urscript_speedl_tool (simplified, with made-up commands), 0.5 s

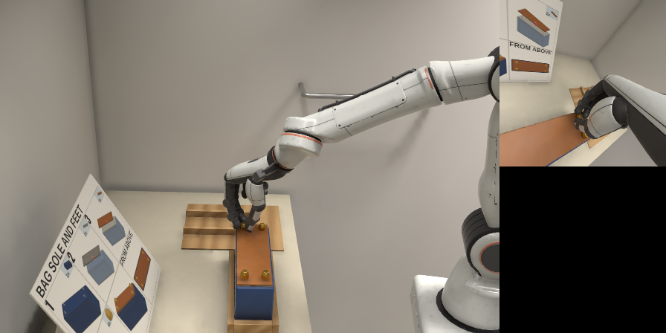R 15 722 1156, 0 100 1, -72 -1 69, 8, tips 22 51 176, 34 80 178, 9 80 178, -14 57 94, -30 55 84. Base. Camera 862, 2 45 89, 100 -4 0

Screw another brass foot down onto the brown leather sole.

speedl(in_tool([0.005, 0.002, 0.001, 0.00, 0.01, 1.52]), a=5)
rq_move(255)
set_thumb([0.004, 0.033, -0.013])
set_index([-0.003, -0.017, -0.007])
set_middle([-0.002, -0.015, -0.007])
set_ring([-0.002, 0.000, -0.011])
set_little([0.003, 0.001, -0.011])
set_base([0.000, 0.000, 0.000])
